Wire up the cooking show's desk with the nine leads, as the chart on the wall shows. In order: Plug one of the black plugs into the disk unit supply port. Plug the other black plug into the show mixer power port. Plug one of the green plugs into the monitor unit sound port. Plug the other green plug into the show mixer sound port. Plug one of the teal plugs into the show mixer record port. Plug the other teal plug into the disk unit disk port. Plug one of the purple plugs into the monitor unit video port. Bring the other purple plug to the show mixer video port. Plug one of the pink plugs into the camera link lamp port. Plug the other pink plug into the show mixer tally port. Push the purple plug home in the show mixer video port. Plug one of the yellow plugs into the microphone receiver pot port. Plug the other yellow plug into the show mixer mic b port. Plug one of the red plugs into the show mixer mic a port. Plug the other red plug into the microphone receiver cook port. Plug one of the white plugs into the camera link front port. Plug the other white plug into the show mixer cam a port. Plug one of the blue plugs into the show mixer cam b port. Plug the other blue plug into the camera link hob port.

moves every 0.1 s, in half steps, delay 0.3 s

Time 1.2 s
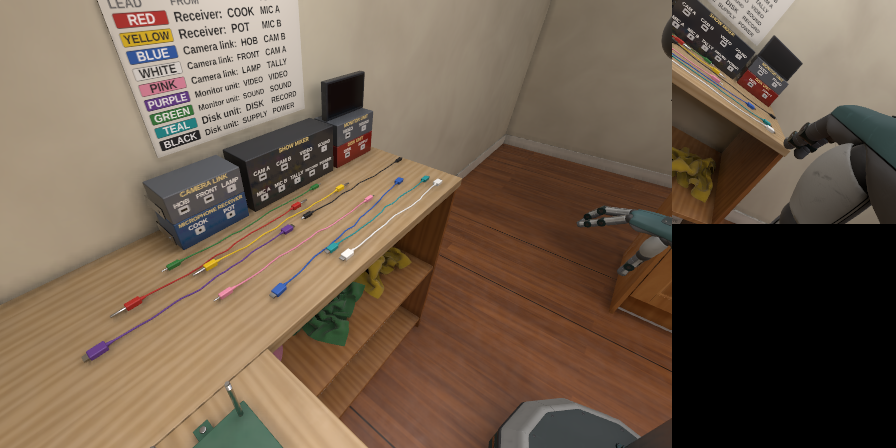C538 R634610371472588538455453576096t515488623i521606624m504606625e631514383

hold
Rm500498500
Ri498500500m500481499
Ri496500500m500456485
Ri495500500m501446462
Rm502461457
Ri498500500m502484470
Rm501496488
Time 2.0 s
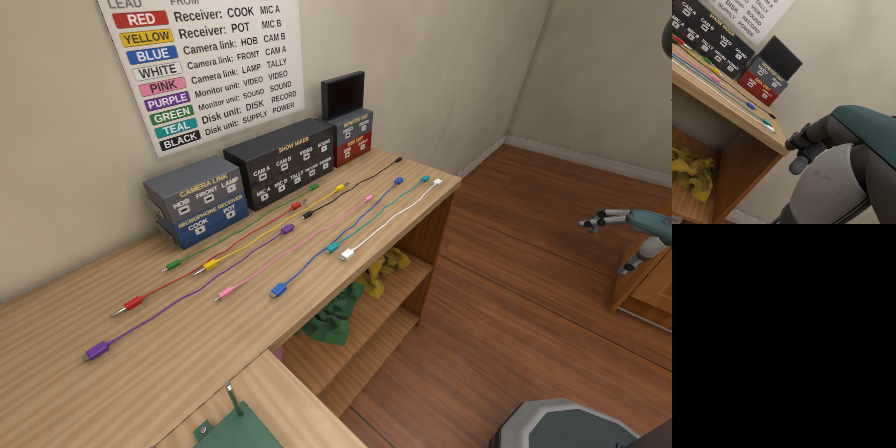C538 R634611371472588538455453576085t515488623i518605624m504571616e631514383

Rm500499494
Rm500500496
R495482504m500500497
R490456513
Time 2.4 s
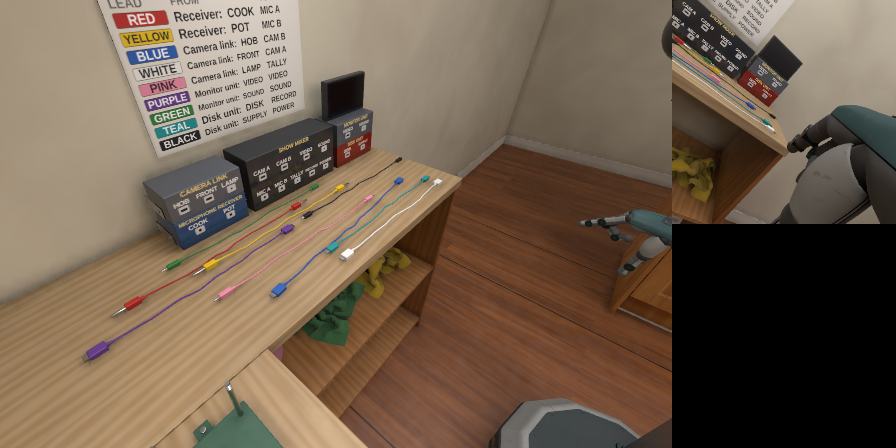C538 R634611371472588538455453576071t515488623i516605624m506544578e631514383

R483430522500498500500
R476408527
R457396554500498500500
R428392591500496500500
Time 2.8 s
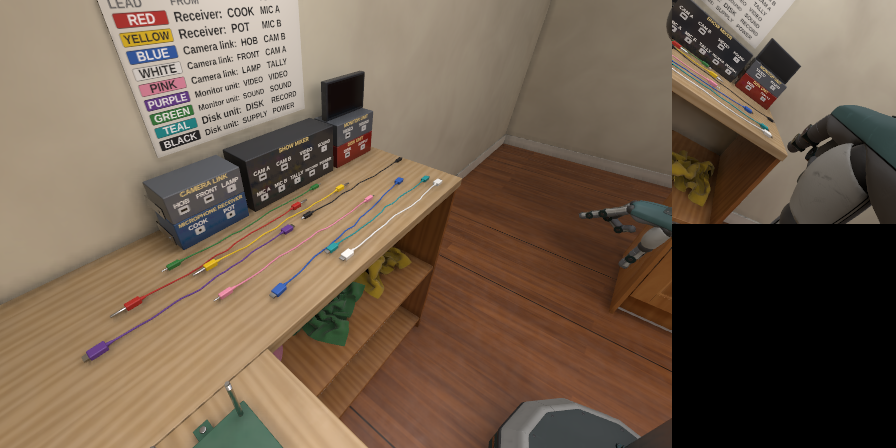C538 R633604373472588538455453576072t515488623i515606624m506544575e630509384

R418392603
R425390594
R439388575500498500500
R452388558
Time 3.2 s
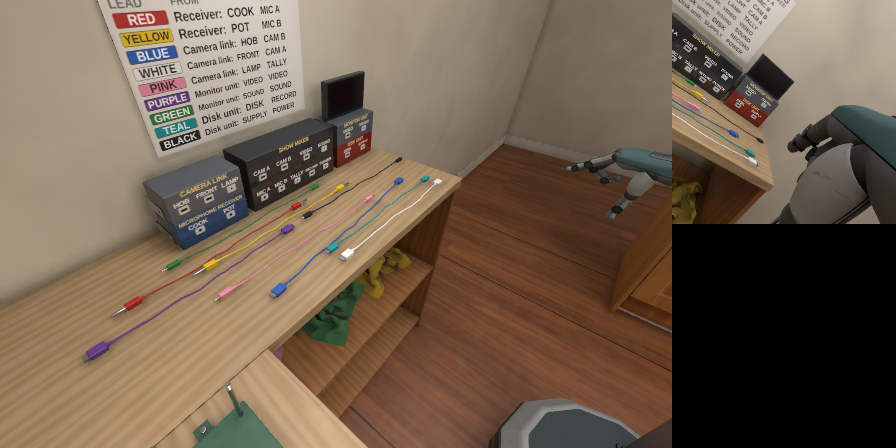C538 R621582387471588537453453575071t515488623i515606624m506544575e630476382

R463390542503498501500
R469392536
R474392527500498500500
R480390521
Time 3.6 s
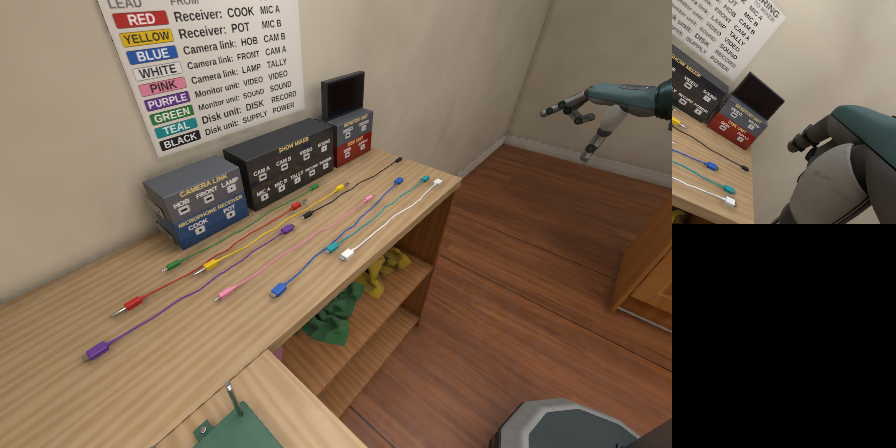C538 R609559402471588537452453574071t515488623i515606624m506544575e639440367

R487392511
R491392506
R499392498
R508392488
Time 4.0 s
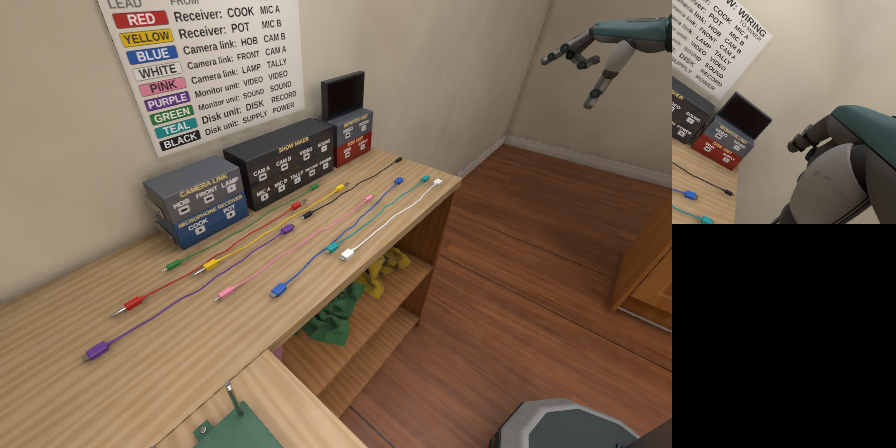C538 R604535408470588537451453574071t515488623i515606624m506544575e652421348

R516408476
R516442476
R508478488
hold
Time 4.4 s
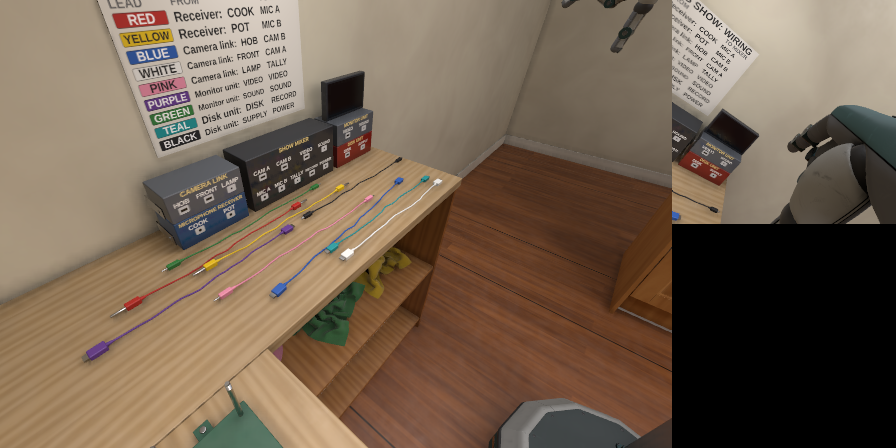C538 R605512406470588537451453573071t515488623i515606624m506544575e667411326

hold
hold
hold
hold
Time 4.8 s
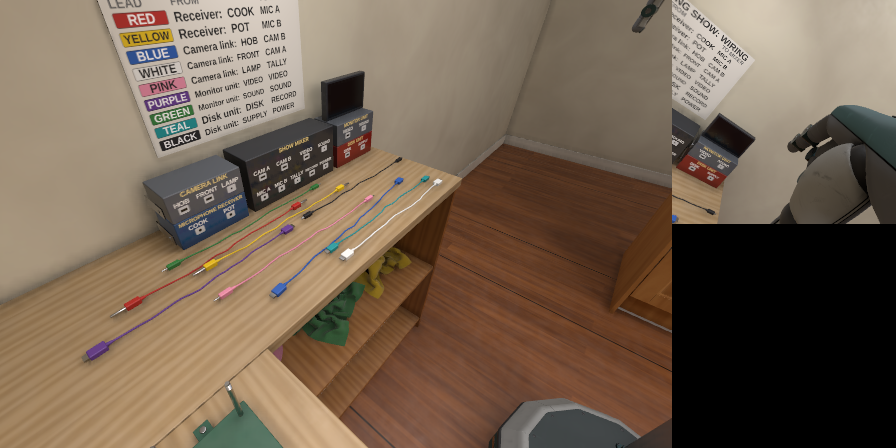C538 R606508404470588537451453574071t515488623i515606624m506544575e674410317

hold
R498506501
R500512500e500514500
R500522500e503524497
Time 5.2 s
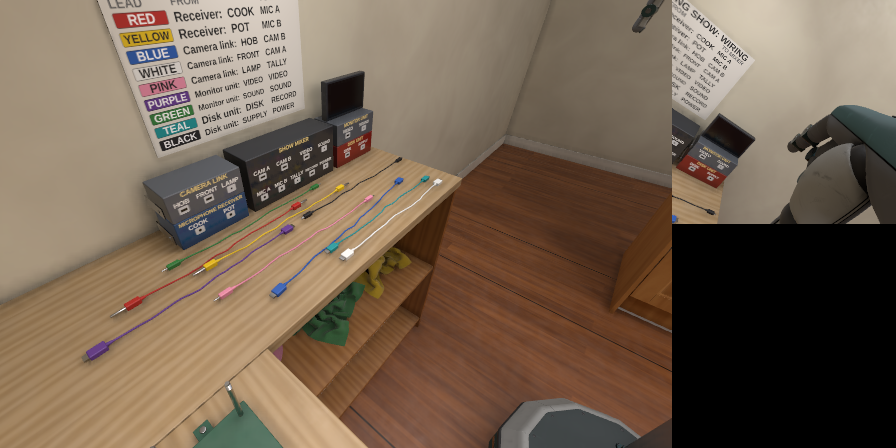C538 R606507404470588537451453574071t515488623i515606624m506544575e674410317

R500530500e503534497
R500536500e501538497
R500544500e498542501
R500552500e494542507
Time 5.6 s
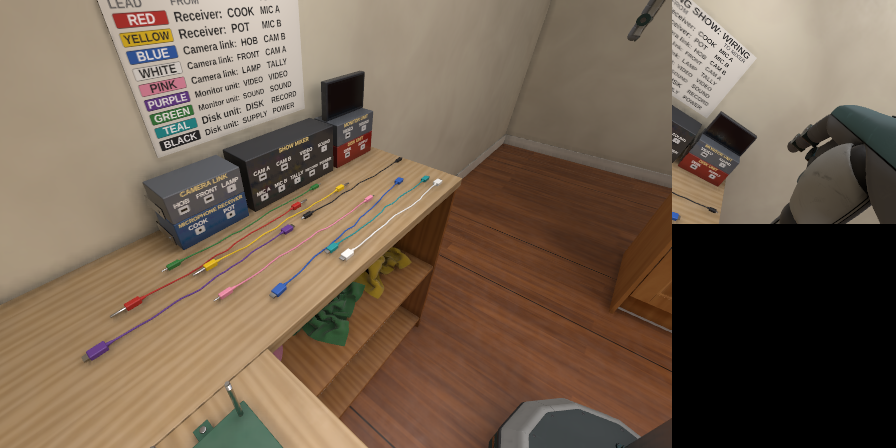C538 R606511404470588537451453574071t515488623i515606624m506544575e674413317

R500552500e495542509
R500546500e497542503
R500540500e500542500
R500540500e502542499
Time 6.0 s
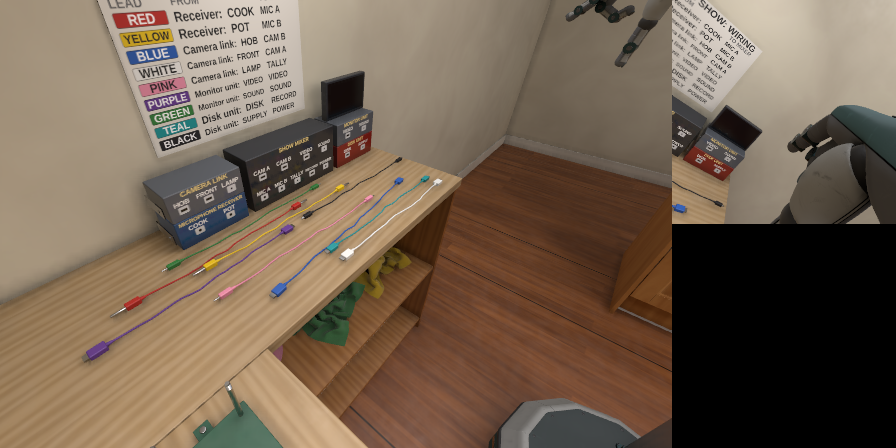C538 R606521404470588537451453574071t515488623i515606624m506544575e673421318

R500542500e500542500
R500542500e500542500
R500540500e502542499
R500542500e500542500
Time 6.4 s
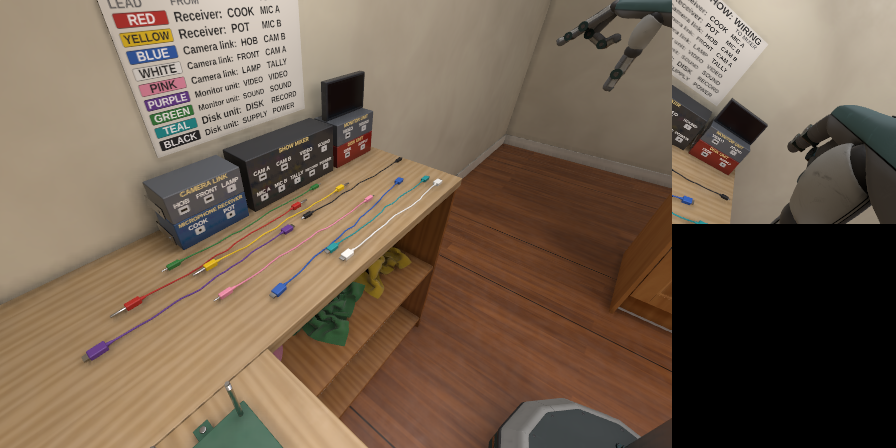C538 R606531404470588537451453574071t515488623i515606624m506544575e673430318

R500540500e500542500
R500540500e501540497
R500542500e500542500
R500542500e500542500
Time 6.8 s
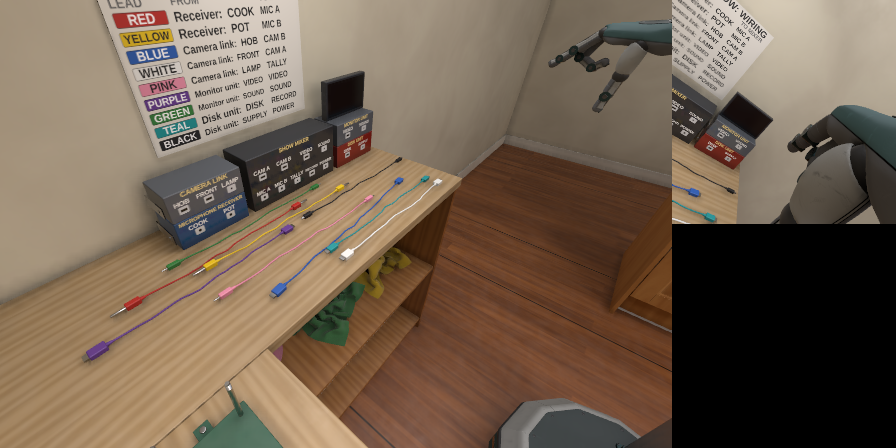C538 R606540404470588537451453574071t515488623i515606624m506544575e673440318

R500542500e500542500
R500540500e501542497
R500542500e502542499
R500542500e500542500
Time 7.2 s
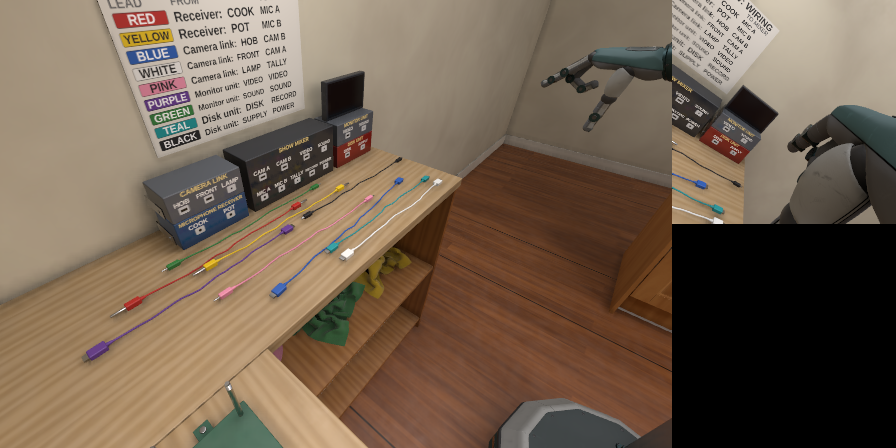C538 R606549404470588537451453574071t515488623i515606624m506544575e673449318

R500542500e500542500
R500540500e500542500
R500542500e498542501
R500540500e500542500
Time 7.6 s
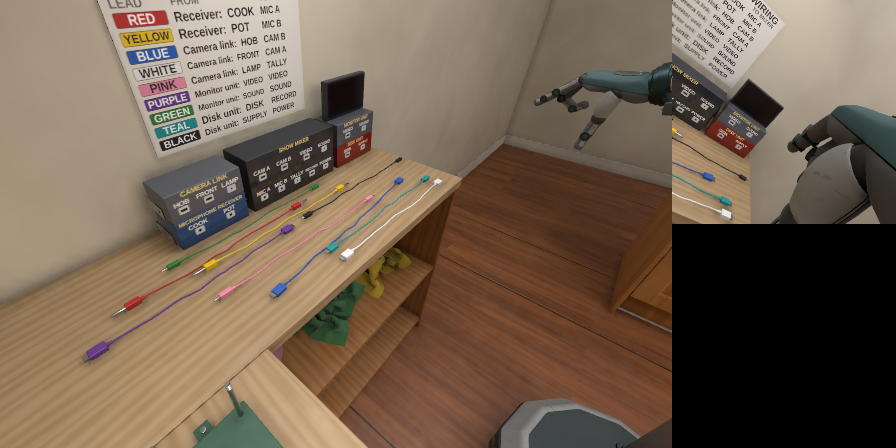C538 R606558404470588537451453574071t515488623i515606624m506544575e673458318

R500542500e500542500
R500542500e500542500
R500542500e500542500
R498540501e502542499
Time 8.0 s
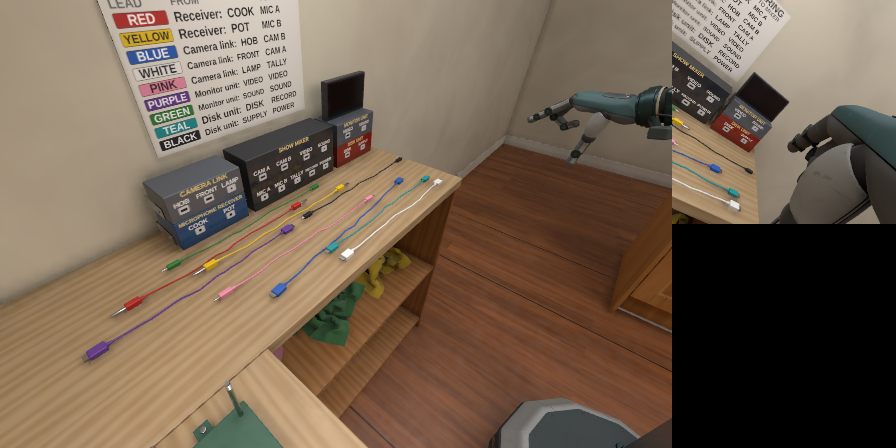C538 R606567404470588537451453574071t515488623i515606624m506544575e673467318

R500536500e504542494
R500528500e508540488
R500518500e505528491
R500510500e501512497
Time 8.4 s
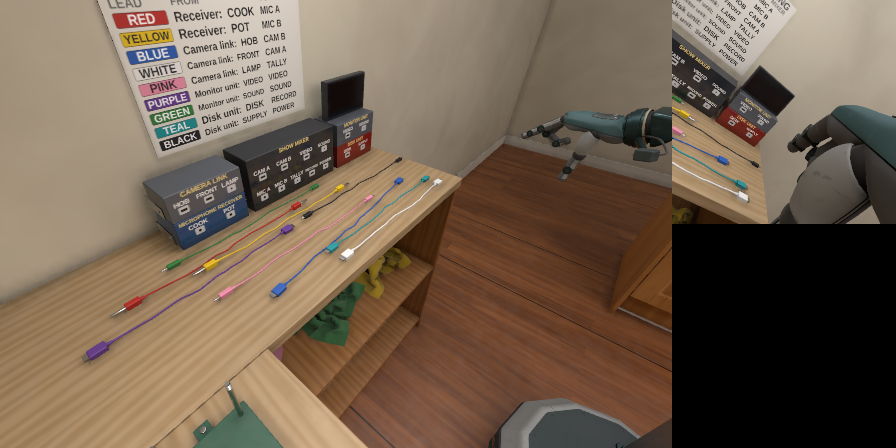C538 R606576404470588537451453574071t515488623i515606624m506544575e673476318

hold
hold
hold
hold
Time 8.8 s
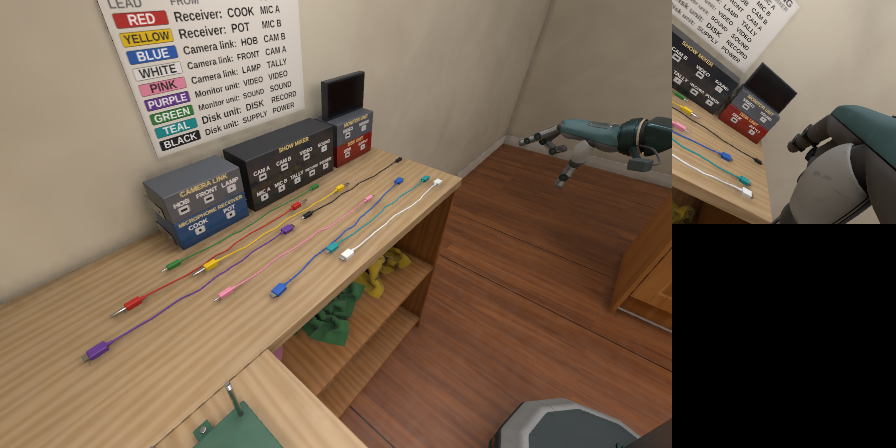C538 R606579404470588537451453573071t515488623i515606624m506544575e674482317

B502500500
B509500501
B518500501
B528500502
B538500503
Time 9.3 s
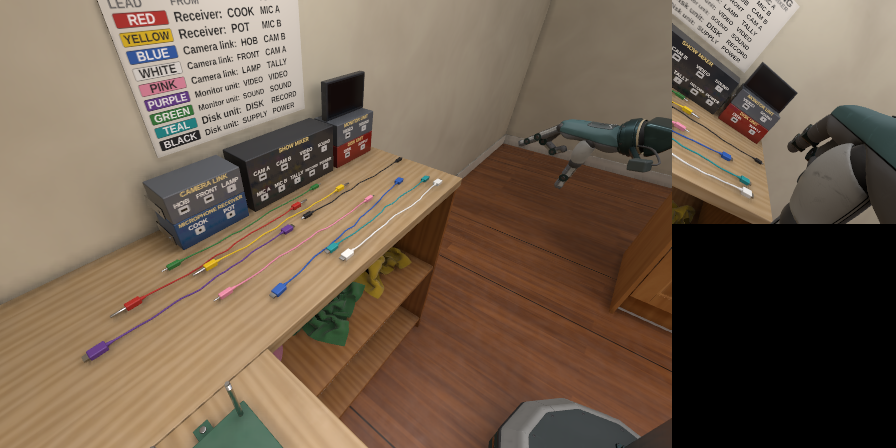C538 R606579404470588537451453573071t515488623i515606624m506544575e674482317

B546500503
B553500504
B559500504
B563500505
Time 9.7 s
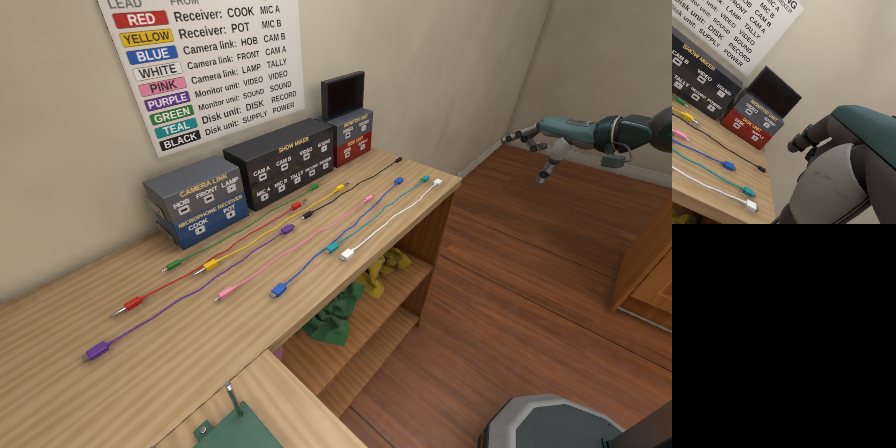C538 R595579408470588537451453573071t515488623i515606624m506544575e663482322

B567500505
B569501506
B569501505
B568500503
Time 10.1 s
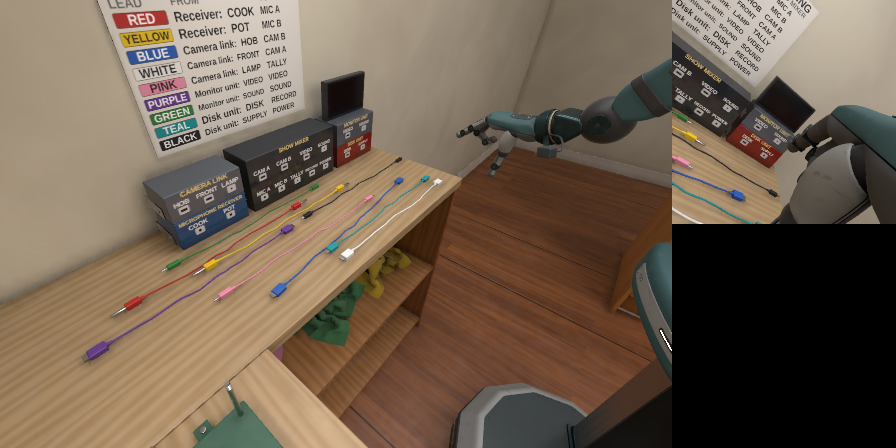C538 R572579417470588536450453573071t515488623i515606624m506544575e641482331

B566500503
B562500505
B557500504
B550500503
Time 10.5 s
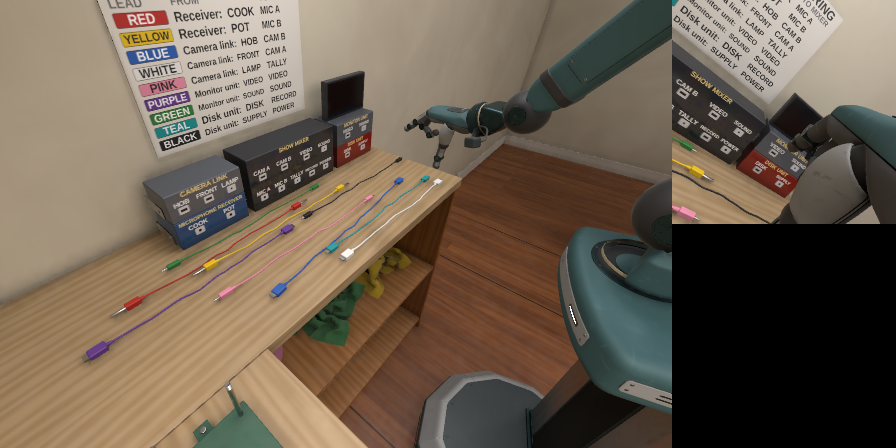C538 R543579427469588536449453572071t515488623i515606624m506544575e613482343

B543500504
B534500503
B525500502
B515500501
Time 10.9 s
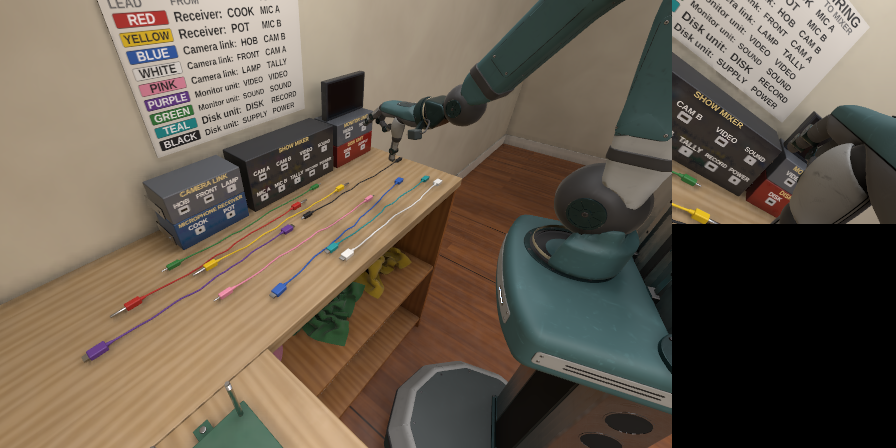C538 R519579436469588536448453571071t515488623i515606624m506544575e590482352

hold
B501500504
B500500512
B500500521
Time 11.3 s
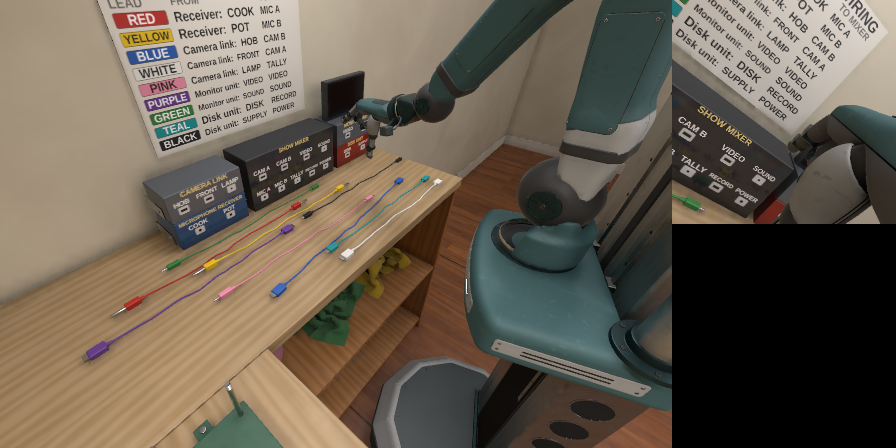C538 R507579440469588535448453571071t515488623i515606624m506544575e579482356

R497500499 B499500530
B499500538
R499500498500500500500 B500500545
B500500552
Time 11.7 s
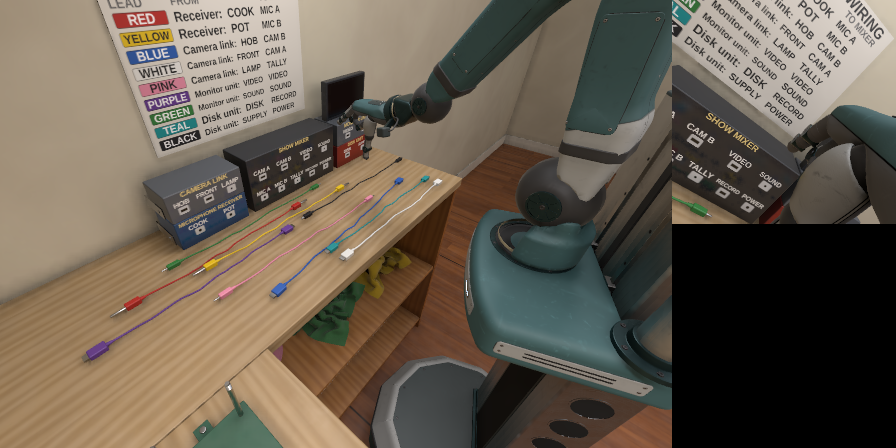C538 R504579437467588534445453569071t515488623i515606624m506544575e579482356

B500500558
B500500564
B500500569
R499500498 B500500574
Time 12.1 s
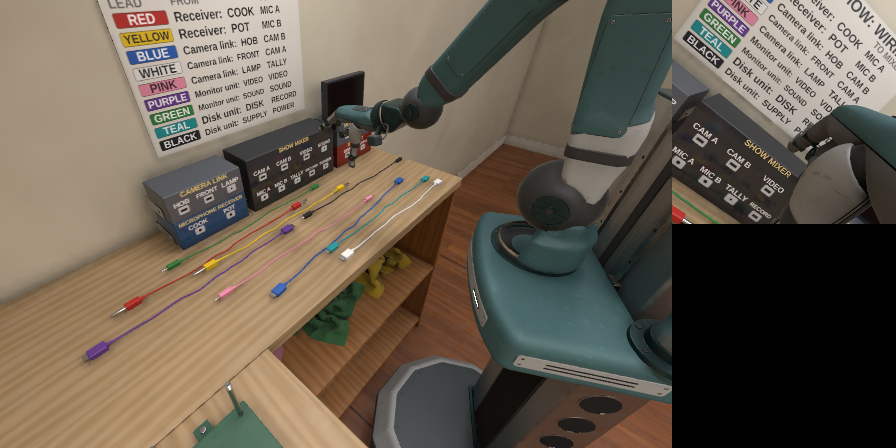C538 R493579424463588530437453561071t515488623i515606624m506544575e578482353

B500500578
B500500581
B500500582
B500500583
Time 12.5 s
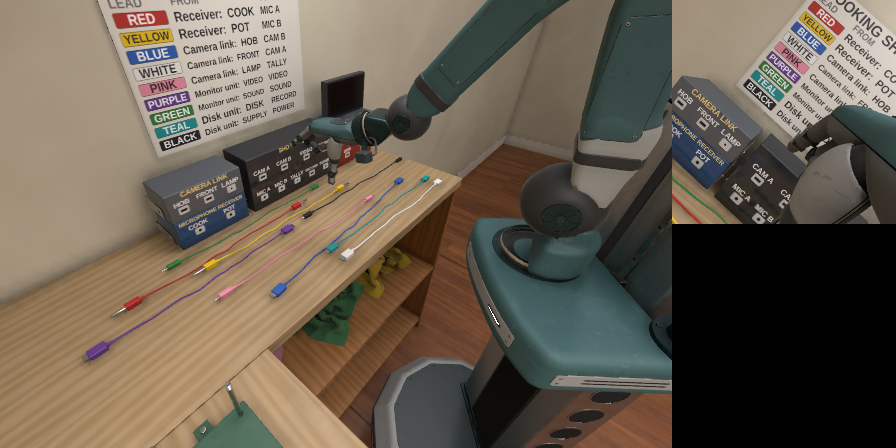C538 R480579401458588521426453547071t515488623i515606624m506544575e577482349

B500500584
B500500583
B500500581
B500500579
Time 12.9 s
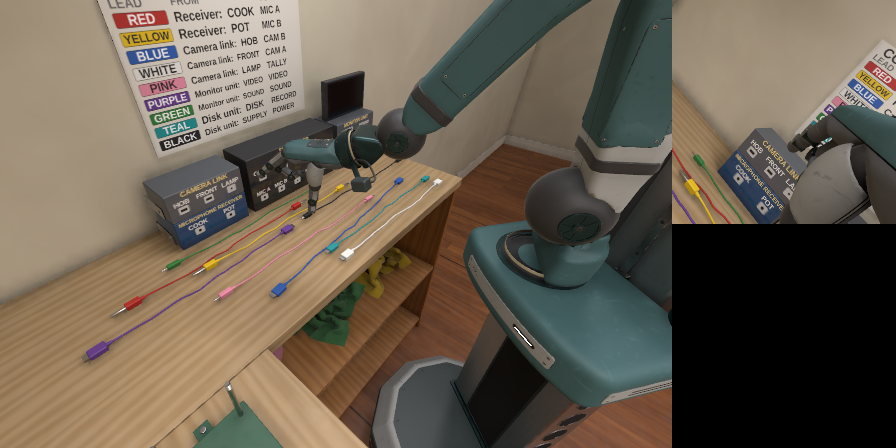C538 R470579371454588510416453528071t515488623i515606624m506544575e577482345

B500500576
B500500572
B500500567
B500500562
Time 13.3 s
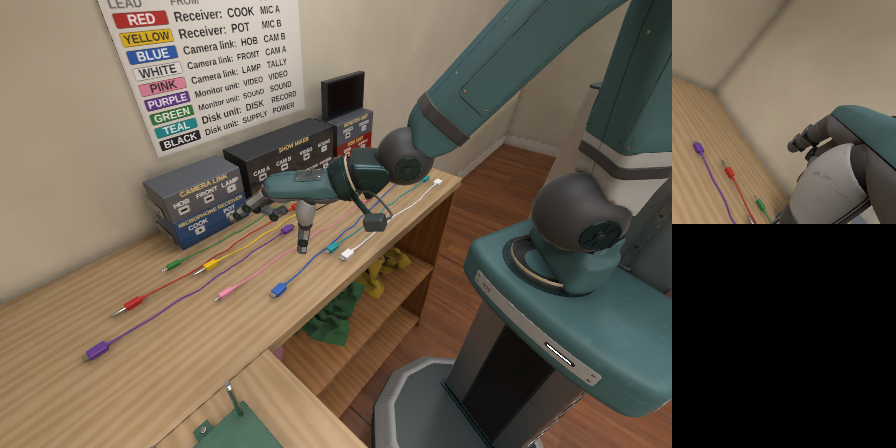C538 R468579340453588499412453507071t515488623i515606624m506544575e578482340

B500500556
R500500500 B500500549
B500500541
R498500501 B500500533
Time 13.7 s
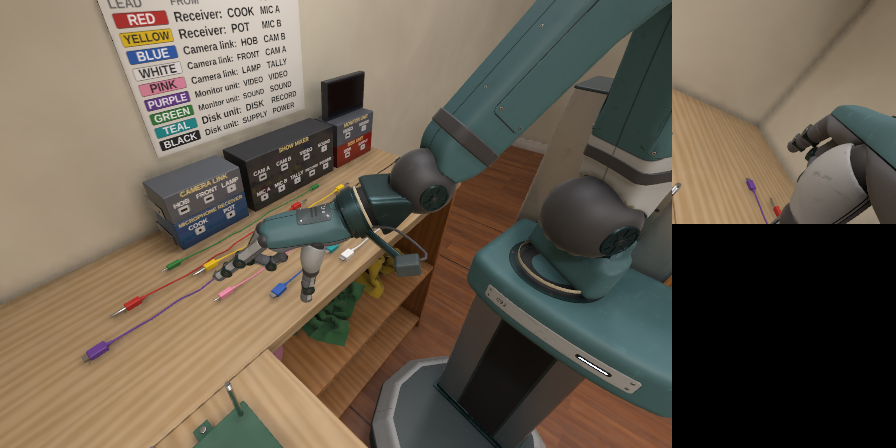C538 R473579314454588489413453489071t515488623i515606624m506544575e580482337

B500500525
B500500517
R501500502 B500500509
B497500503
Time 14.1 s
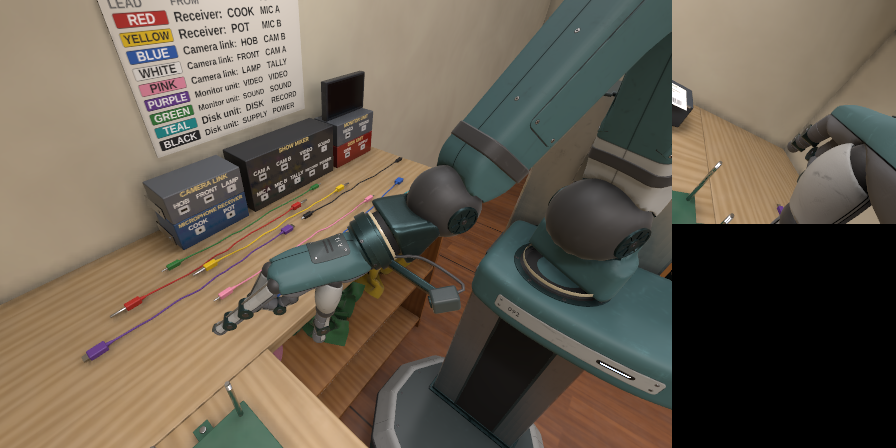C538 R478579299456588484415453478071t515488623i515606624m506544575e582482335

B489500500
B477500499
B466500499
B456500499
